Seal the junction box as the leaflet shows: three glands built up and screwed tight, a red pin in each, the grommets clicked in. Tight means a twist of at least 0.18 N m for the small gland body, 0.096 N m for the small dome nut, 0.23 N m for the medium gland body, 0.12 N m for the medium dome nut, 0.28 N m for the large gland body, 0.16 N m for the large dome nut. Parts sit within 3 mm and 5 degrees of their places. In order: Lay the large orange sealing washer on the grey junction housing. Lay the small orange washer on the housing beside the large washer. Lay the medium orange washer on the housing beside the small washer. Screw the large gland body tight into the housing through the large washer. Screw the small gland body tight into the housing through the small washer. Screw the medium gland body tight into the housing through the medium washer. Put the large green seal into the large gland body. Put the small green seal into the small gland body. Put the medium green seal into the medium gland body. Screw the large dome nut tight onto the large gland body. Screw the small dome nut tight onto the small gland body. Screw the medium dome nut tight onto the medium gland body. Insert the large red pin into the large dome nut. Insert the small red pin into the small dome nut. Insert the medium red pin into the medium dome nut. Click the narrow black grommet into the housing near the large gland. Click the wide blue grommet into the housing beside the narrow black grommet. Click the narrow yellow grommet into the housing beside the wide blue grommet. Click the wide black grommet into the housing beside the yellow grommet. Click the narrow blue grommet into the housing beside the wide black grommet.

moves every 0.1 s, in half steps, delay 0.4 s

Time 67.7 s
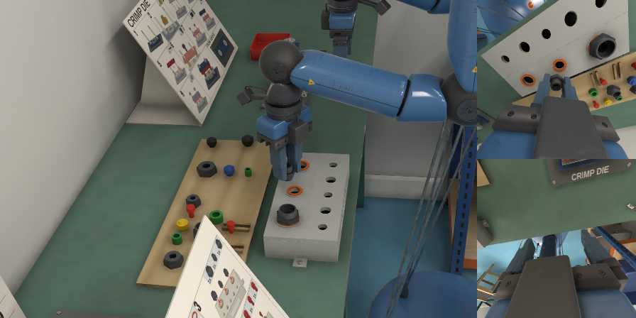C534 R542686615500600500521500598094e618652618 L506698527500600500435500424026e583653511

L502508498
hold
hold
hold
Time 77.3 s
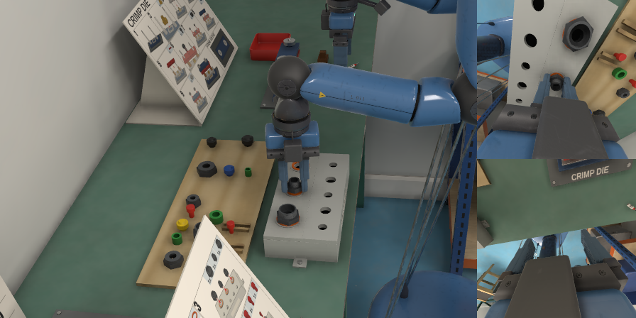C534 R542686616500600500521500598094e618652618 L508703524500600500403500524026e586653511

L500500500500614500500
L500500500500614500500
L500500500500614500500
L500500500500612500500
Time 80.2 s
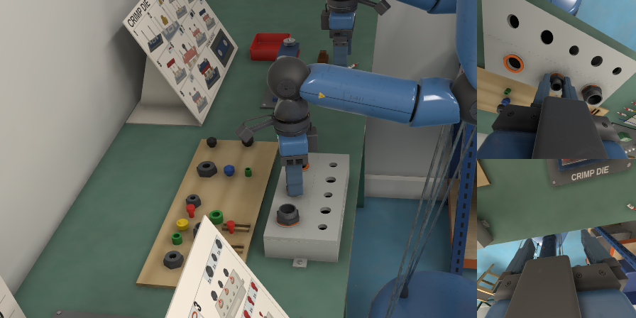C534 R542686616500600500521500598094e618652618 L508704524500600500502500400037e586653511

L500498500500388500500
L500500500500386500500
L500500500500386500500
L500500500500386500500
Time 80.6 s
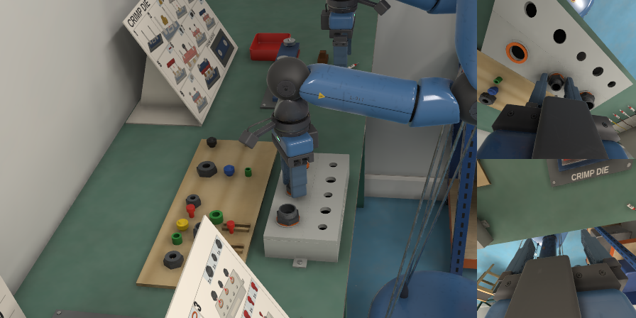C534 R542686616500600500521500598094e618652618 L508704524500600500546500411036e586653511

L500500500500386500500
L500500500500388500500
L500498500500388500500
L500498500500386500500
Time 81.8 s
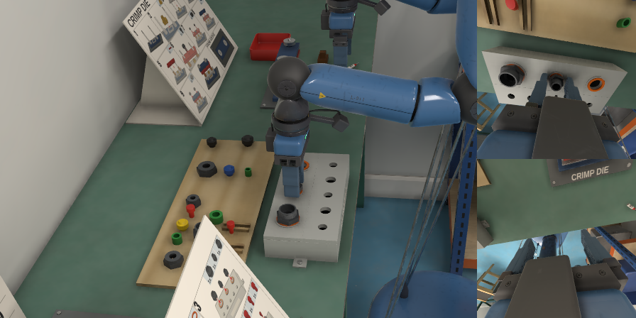C534 R542686616500600500521500598094e618652618 L508704524500600500502500600036e586653511

L500498500500386500500
L500500500500386500500
L500500500500386500500
L500500500500390500500
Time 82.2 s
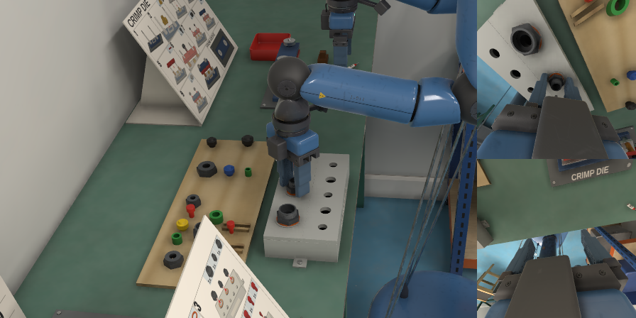C534 R542686616500600500521500598094e618652618 L508704524500600500425500566036e586653511

L500500500500414500500
L500500500500440500500
L500498500500468500500
hold
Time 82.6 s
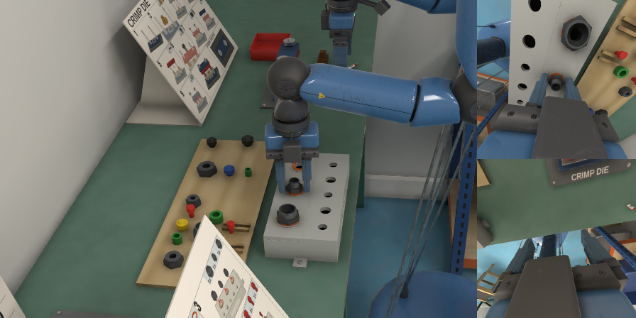C534 R542686616500600500521500598094e618652618 L508704524500600500401500484036e586653511

hold
hold
L500500500500502502464
hold
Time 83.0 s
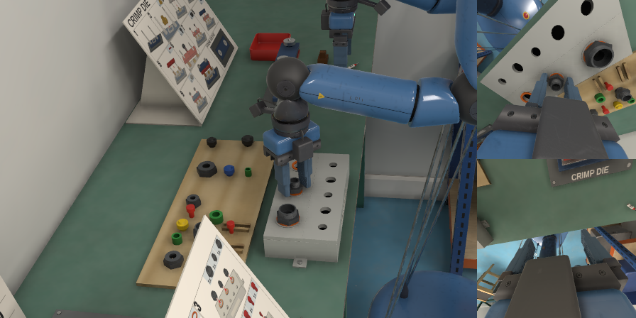C534 R542686616500600500521500598094e618652618 L508704524501600500415500448036e586653511

hold
L500500500500504498500
L500500500500522500500
L500500500500546500500
L500500500500576500500
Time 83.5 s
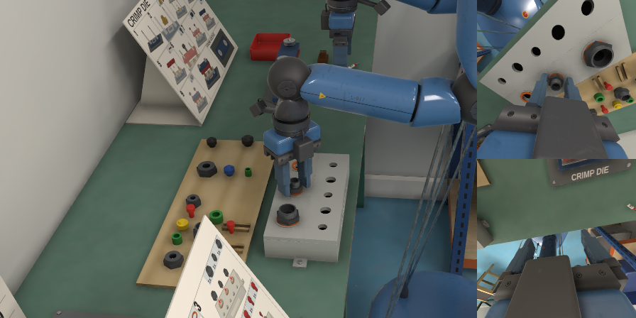C534 R542686616500600500521500598094e618652618 L507704524500600500414500449031e586653511

L500500500500600500500
L500500500500612500500
L500500500500614500500
L500500500500614500500
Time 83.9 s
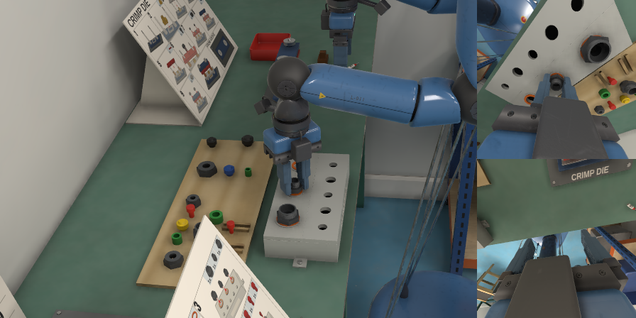C534 R542686616500600500521500598094e618652618 L508704524500600500404500473026e586653511

L500500500500614500500
L500500500500614500500
L500500500500614500500
L500500500500614500500
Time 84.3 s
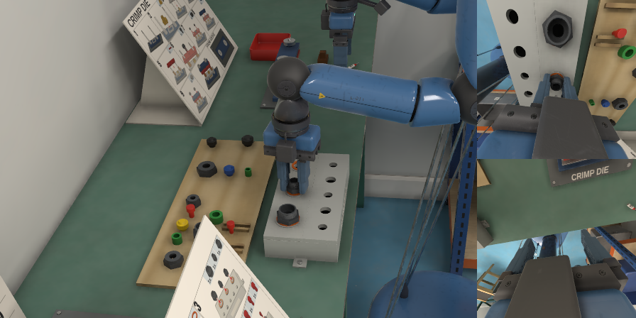C534 R542686616500600500521500598094e618652618 L508704524500600500416500555026e586653511

L500500500500614500500
L500500500500614500500
L500500500500614500500
L500500500500614500500
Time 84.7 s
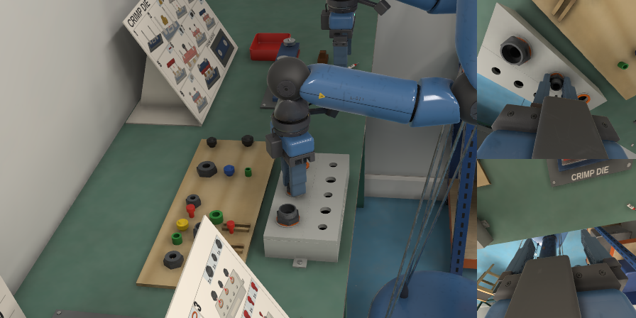C534 R542686616500600500521500598094e618652618 L507704524500600500489500599026e586653511

L500500500500612500500
L500500500500612500500
L500500500500614500500
L500500500500614500500
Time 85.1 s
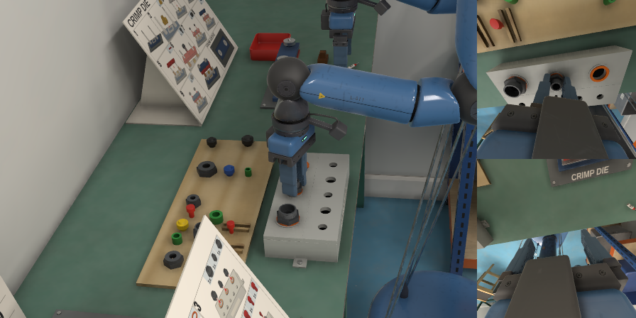C534 R542686616500600500521500598094e618652618 L507704524500600500570500572026e586653511

L500500500500614500500
L500500500500614500500
L500500500500614500500
L500500500500614500500
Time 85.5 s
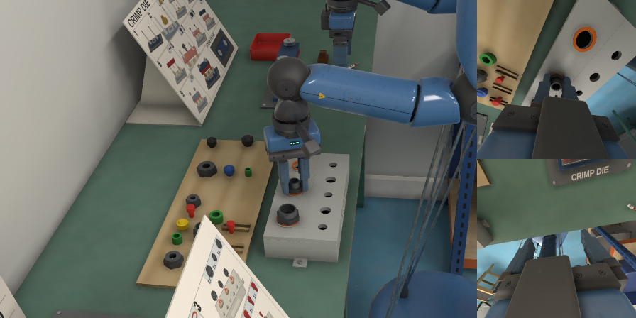C534 R542686616500600500521500598094e618652618 L508704524500600500600500493026e586653511

L500500500500610500500
L500500500500588500500
L500500500500560500500
L500500500500530500500
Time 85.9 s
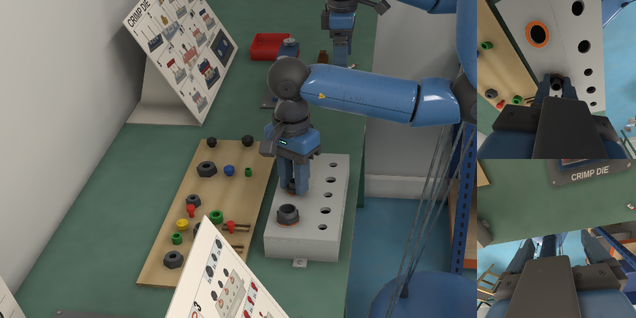C534 R542686615500600500521500598094e618652618 L508704524500600500558500419026e586653511

hold
L500500500500502500500
hold
hold
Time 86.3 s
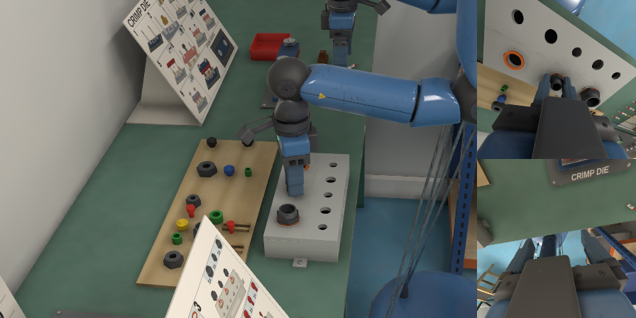C534 R542686615500600500521500598094e618652618 L508704524500600500503500400026e586653511

L500500500500498500514
L500500500500498500510
hold
L500500500500496500500
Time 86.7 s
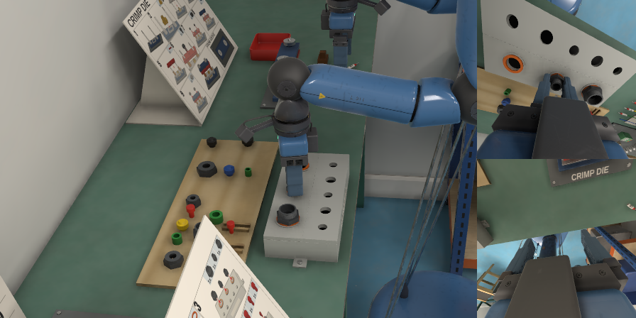C534 R542686616500600500521500598094e618652618 L508704524500600500501500400026e586653511

L500500500500478500500
L500500500500456500500
L500500500500430500500
L500498500500408500500
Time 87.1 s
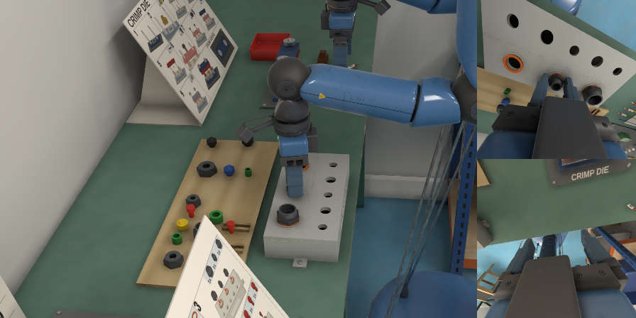C534 R542686616500600500521500598094e618652618 L508704524500600500503500400036e586653511

L500498500500400500500
L500500500500400500500
L500500500500400500500
L500500500500398500500
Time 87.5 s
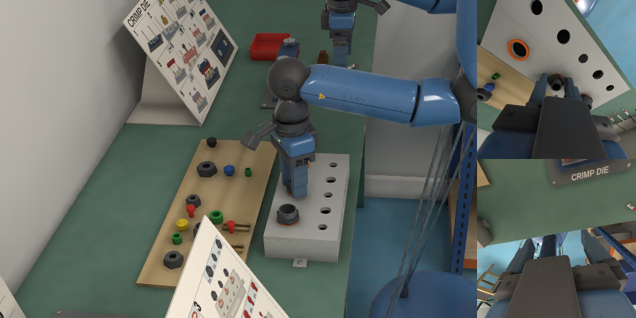C534 R542686616500600500521500598094e618652618 L508704524500600500552500415036e586653511

L500500500500398500500
L500500500500400500500
L500500500500400500500
L500500500500398500500
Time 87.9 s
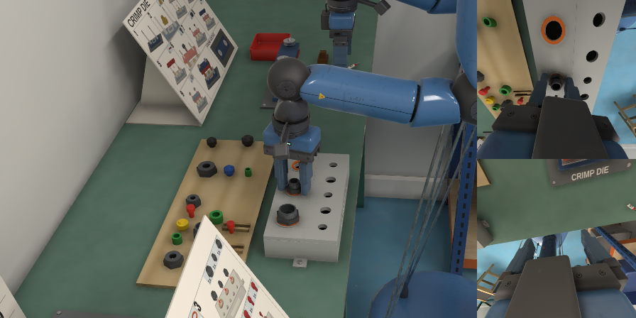C534 R542686616500600500521500598094e618652618 L507704524500600500597500476036e586653511

L500498500500398500500
L502498500500400500500
L500500500500400500500
L500500500500402500500
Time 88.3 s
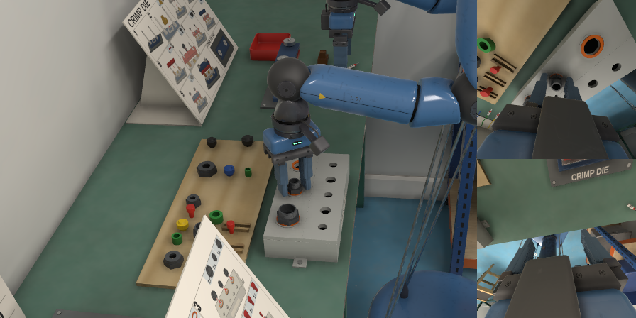C534 R542686616500600500521500598094e618652618 L507704524500600500586500552036e586653511

L500500500500420500500
L500500500500442500500
L500500500500468500500
hold
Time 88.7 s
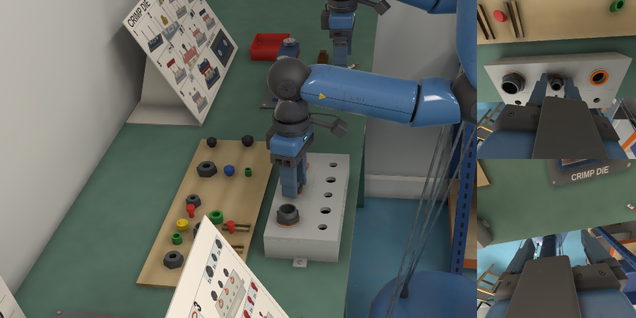C534 R542686616500600500521500598094e618652618 L507704524500600500525500597036e586653511

hold
L500498500500502500464
hold
hold
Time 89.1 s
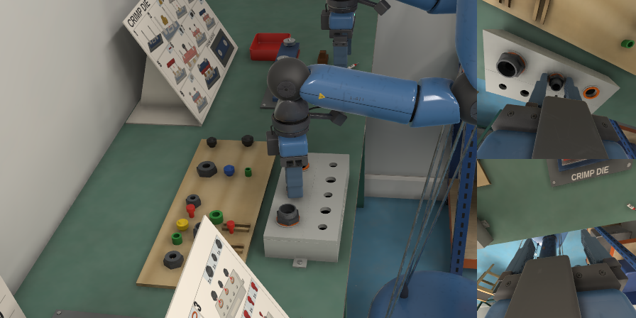C534 R542686616500600500521500598094e618652618 L507704524500600500498500600036e586653511

L500500500500504500500
L500500500500522500500
L500500500500544500500
L500500500500570500500
L500500500500592500500
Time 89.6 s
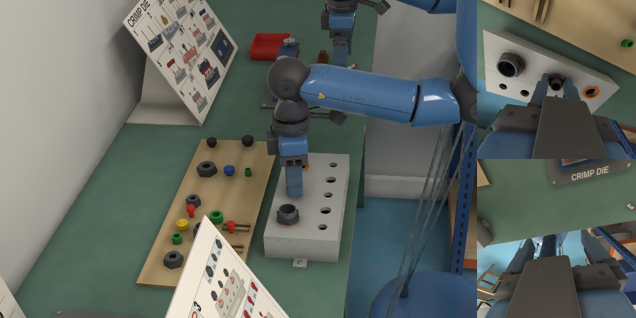C534 R542686616500600500521500598094e618652618 L507704524500600500499500600027e586653511

L500500500500598500500
L500500500500598500500
L500500500500600500500
L500500500500600500500
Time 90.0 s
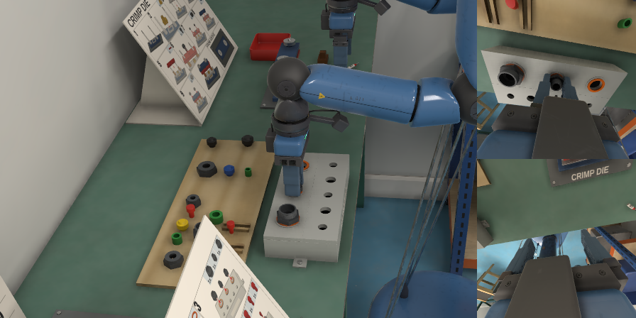C534 R542686616500600500521500598094e618652618 L507704524500600500540500592026e586653511

L500500500500600500500
L500500500500600500500
L500500500500600500500
L500500500500598500500
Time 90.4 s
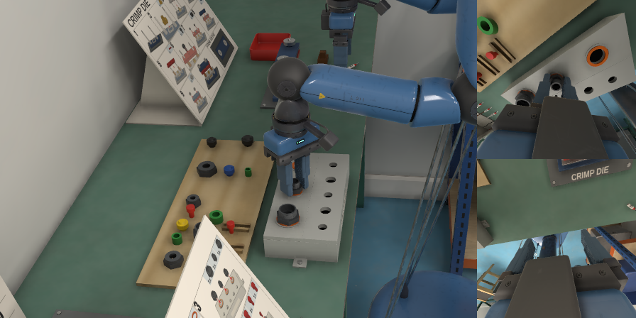C534 R542686616500600500521500598094e618652618 L507704524500600500593500538026e586653511

L500500500500590500500
L500500500500580500500
L500500500500566500500
L500500500500554500500
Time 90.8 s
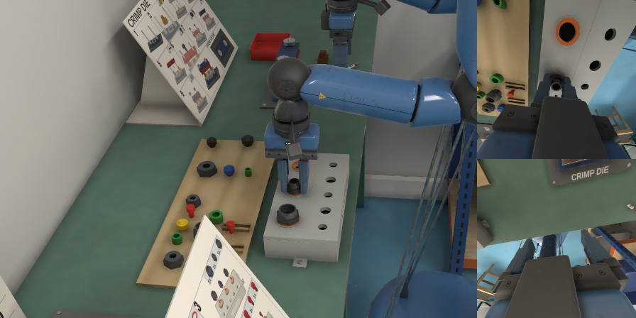C534 R542686616500600500521500598094e618652618 L508704524500600500593500463026e586653511

L500500500500542500500
L500500500500532500500
L500500500500524500500
L500500500500520500500
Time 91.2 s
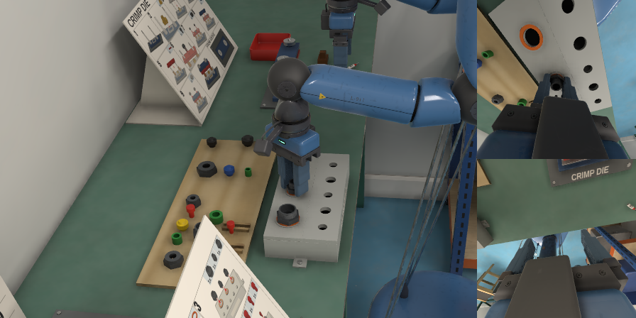C534 R542686615500600500521500598094e618652618 L508704524500600500558500418026e586653511

L500500500500518500500
L500500500500514500500
L500500500500512500500
L500500500500512500500
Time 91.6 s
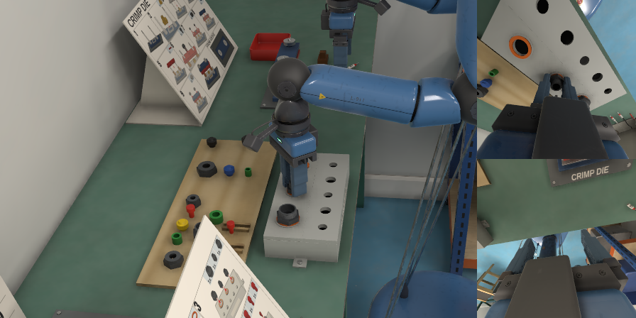C534 R542686616500600500521500598094e618652618 L508704524500600500538500408026e586653511

hold
hold
L500500500500508500500
L500500500500512500500
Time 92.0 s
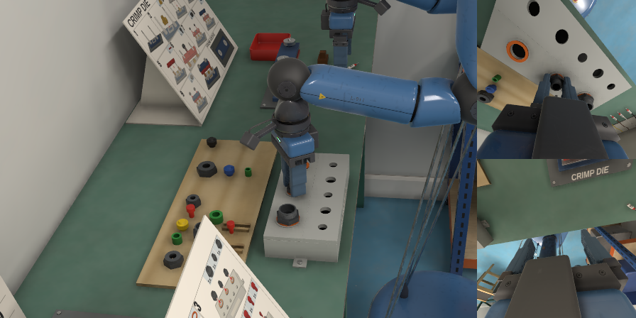C534 R542686616500600500521500598094e618652618 L508704524500600500530500405026e586653511

L500500500500514500500
L500500500500514500500
hold
hold
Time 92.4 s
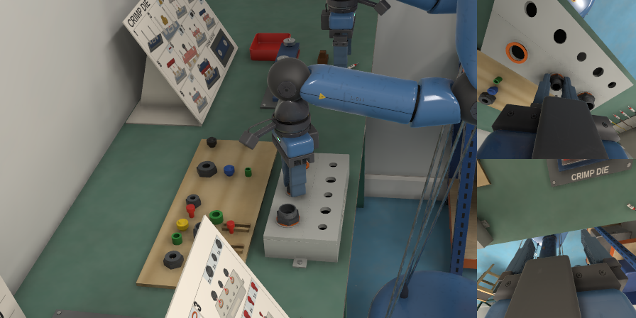C534 R542686616500600500521500598094e618652618 L508704524500600500527500404026e586653511

L500500500500510500500
L500500500500514500500
L500500500500514500500
L500500500500514500500
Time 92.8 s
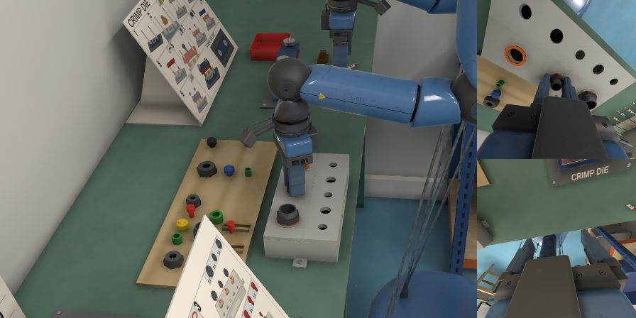C534 R542686616500600500521500598094e618652618 L508704524500600500521500402027e586653511

hold
hold
L500500500500510500500
L500500500500516500500
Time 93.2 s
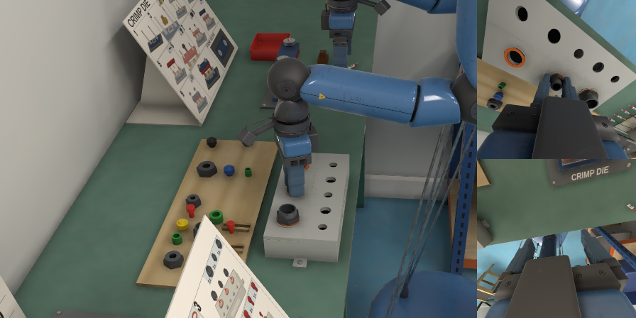C534 R542686616500600500521500598094e618652618 L508704524500600500515500401027e586653511

L500500500500518500500
L500500500500516500500
L500500500500510500500
L500500500500506500500
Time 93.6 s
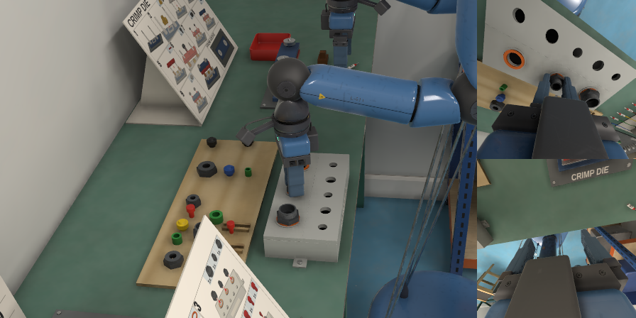C534 R542686616500600500521500598094e618652618 L507704524500600500510500400028e586653511

hold
hold
L500500500500502500514
L500500500500502500511
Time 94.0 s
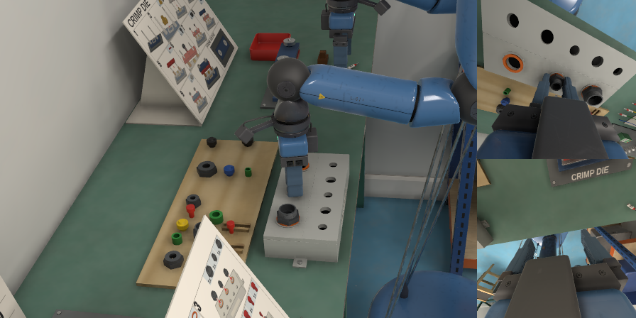C534 R542686616500600500521500598094e618652618 L507704524500600500502500400029e586653511

hold
hold
hold
hold
L502492500
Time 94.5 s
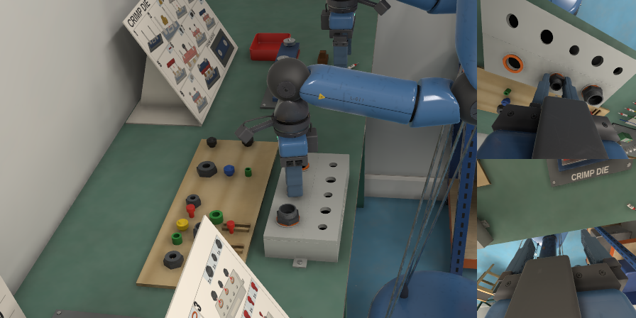C534 R542686616500600500521500598094e618652618 L507704524500600500501500400038e586653511

L502482500
L500472500500498500500
L498462500500494500500
L487460495500484500500
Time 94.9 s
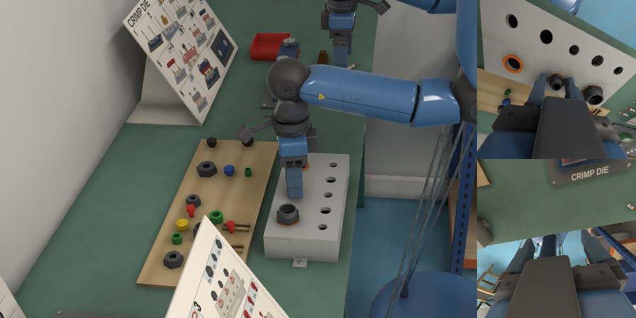C534 R542686616500600500521500598094e618652618 L507704524500600500501500400040e586653511

L473466489500468500500
L458480483500448498500
L443498477500428498500
L436508473500416500500
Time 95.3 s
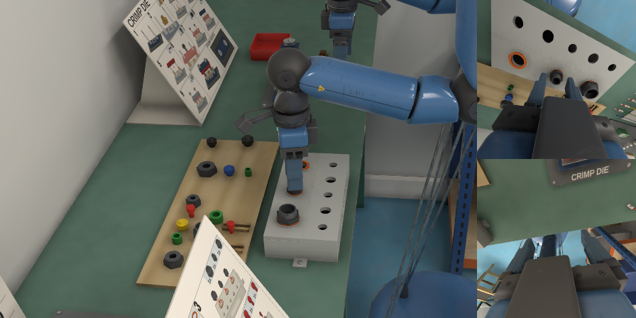C534 R542686616500600500521500598094e618652618 L507697524500600500505500400040e584653511

L436514473498408500500
L437516475498404500500
L437516475500404502500
L438516473500404502500
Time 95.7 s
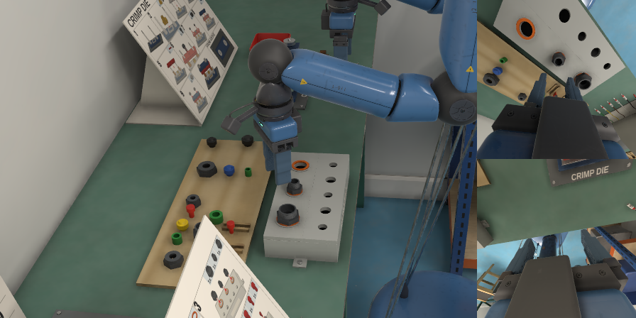C534 R542686616500600500521500598094e618652618 L497694520501600500548500412040e572653512

L438516473500404500500
L439516477500404500500
L443516479498404500500
L453516479498406500500
